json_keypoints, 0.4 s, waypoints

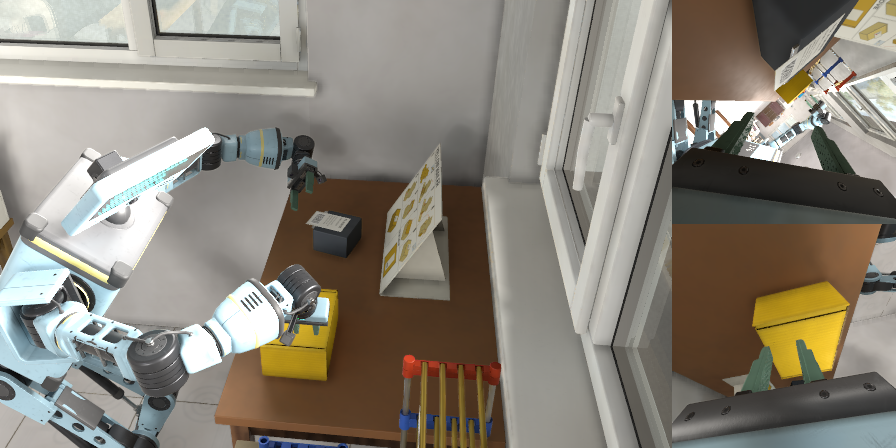R 606 -120 158, -1 42 -91, -100 0 1, 34. L 501 489 130, 12 -95 -29, 55 -17 82, 80. Base. Camera 816 -1330 1253, -10 83 -55, 99 11 -1
{"right": {"points": [607.0, -170.0, 266.8, 633.3, -119.7, 157.7, 579.2, -119.8, 158.0]}, "left": {"points": [487.1, 603.1, 163.8, 529.1, 480.3, 170.4, 473.9, 497.7, 88.8]}, "base": [0.0, 0.0, 0.000]}

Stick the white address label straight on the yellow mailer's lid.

{"right": {"points": [607.0, -169.9, 266.7, 633.3, -119.7, 157.5, 579.2, -119.8, 157.9]}, "left": {"points": [494.8, 599.9, 149.3, 528.0, 479.9, 142.8, 490.5, 491.8, 87.4]}}
